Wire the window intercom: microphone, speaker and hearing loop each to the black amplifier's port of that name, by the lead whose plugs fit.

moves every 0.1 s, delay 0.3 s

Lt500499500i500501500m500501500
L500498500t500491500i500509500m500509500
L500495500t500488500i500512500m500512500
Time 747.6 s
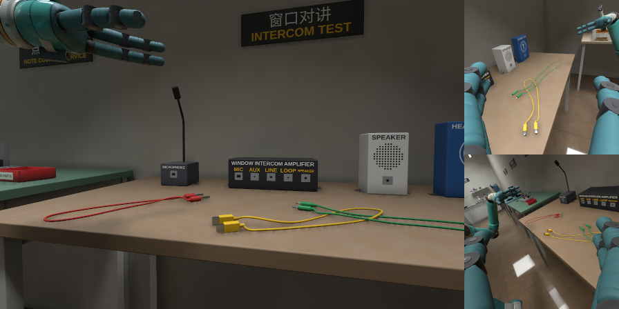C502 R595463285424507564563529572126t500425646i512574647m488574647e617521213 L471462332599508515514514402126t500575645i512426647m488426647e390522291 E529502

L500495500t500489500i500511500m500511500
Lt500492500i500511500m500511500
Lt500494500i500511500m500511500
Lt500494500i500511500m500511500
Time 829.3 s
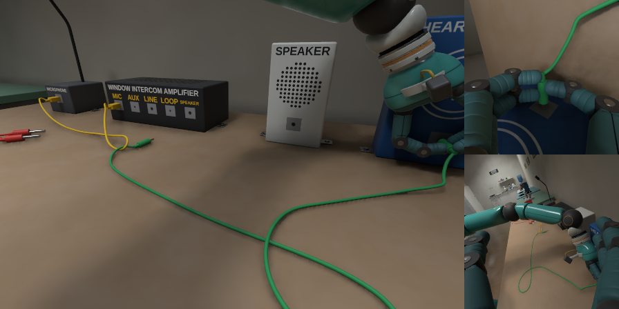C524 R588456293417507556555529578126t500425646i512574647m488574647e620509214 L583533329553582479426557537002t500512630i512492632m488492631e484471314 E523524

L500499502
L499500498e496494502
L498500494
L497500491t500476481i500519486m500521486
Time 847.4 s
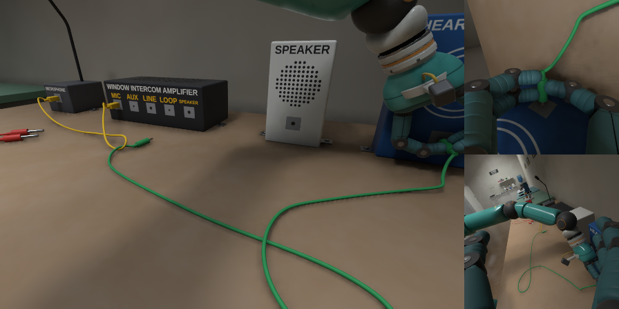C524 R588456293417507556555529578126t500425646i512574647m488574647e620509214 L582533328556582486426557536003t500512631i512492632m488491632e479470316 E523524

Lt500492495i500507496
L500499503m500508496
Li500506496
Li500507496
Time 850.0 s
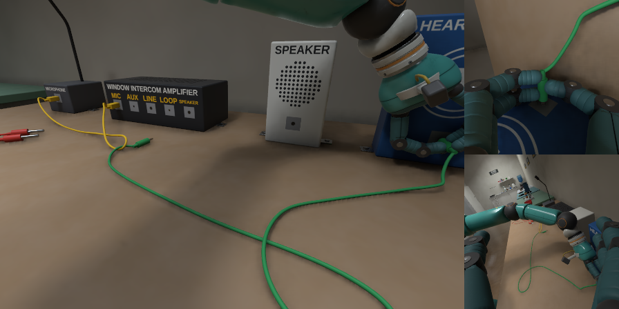C524 R588456293417507556555529578126t500425646i512574647m488574647e620509214 L582532329560578482430562535003t500512631i512492632m488492632e478473317 E523524

L502499507
hold
L502499507
hold
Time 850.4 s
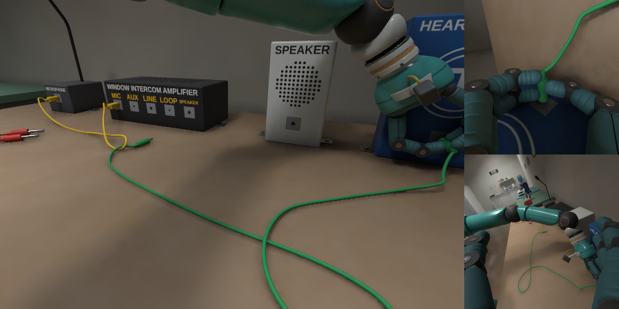C524 R588456293417507556555529578126t500425646i512574647m488574647e620509214 L582532329562575478432565534003t500512631i512492632m488492632e477476317 E523524

hold
L501500504t500486491i500512493m500512493
L500500501t500499500i500501500m500501500
Lt500502500i500499500m500499500
Lt500503500i500497500m500498500
L501501500t500504499i500496499m500497499
Lt500507499i500490499m500492499
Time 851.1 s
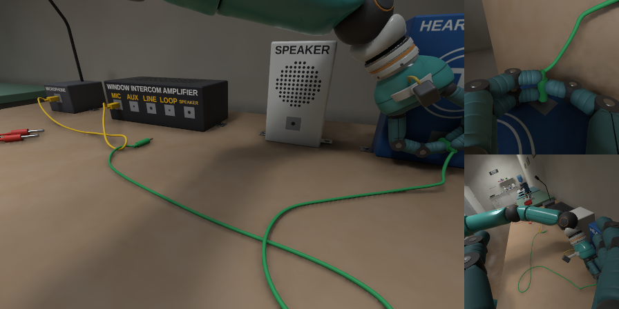C524 R588456293417507556555529578126t500425646i512574647m488574647e620509214 L582532329562575479432566533003t500512631i512492632m488491632e476476317 E523524

L500501499502499500500t500509499i500489499m500490499
L500500499505497499500t500504499i500493499m500493499e494489504
L499500498506495499500m500497499
L498500497505495499500
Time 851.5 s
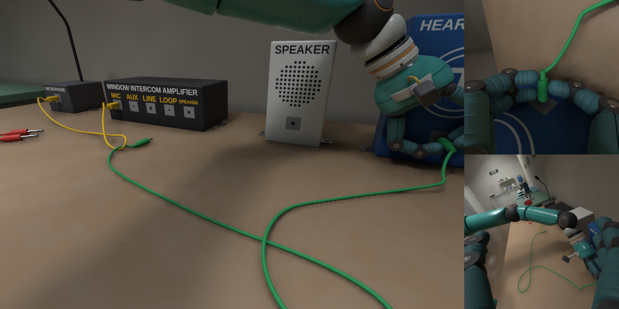C524 R588456293417507556555529578126t500425646i512574647m488574647e620509214 L582532329562575479432566533013t500517630i512487631m488487632e476476317 E523524

L499500498t500499500
hold
hold
hold
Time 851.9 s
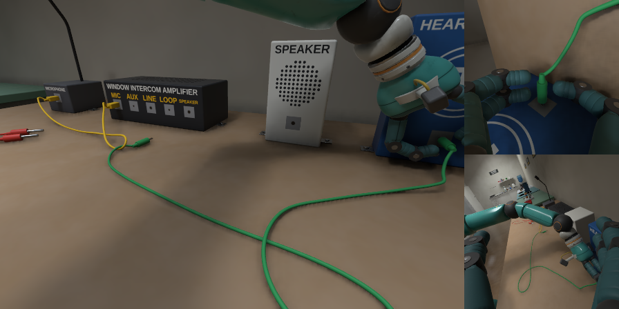C524 R588456293417507556555529578126t500425646i512574647m488574647e620508214 L582532328565576488431564534024t500521629i512481630m488481631e474471319 E523524

Lt500495500i500505500m500505500
hold
L501500500i500505500m500505500
Lt500497500i500505500m500505500
Lt500497500i500505500m500505500
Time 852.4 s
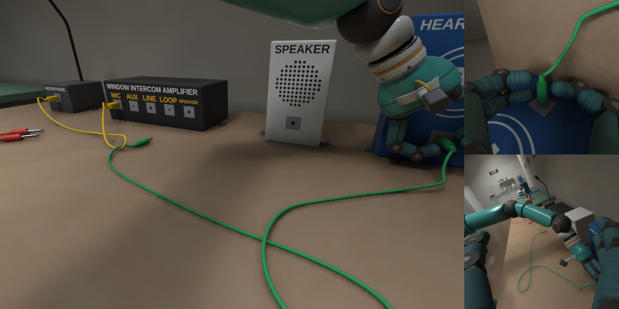C524 R588456293417507556555529578126t500425646i512574647m488574647e620508214 L582532328565575489431564534018t500518629i512483630m488483631e473471319 E523524

Lt500497500i500505500m500505500
Lt500501500i500505500m500505500
Li500505500m500501500
Lt500496497i500503498m500503498
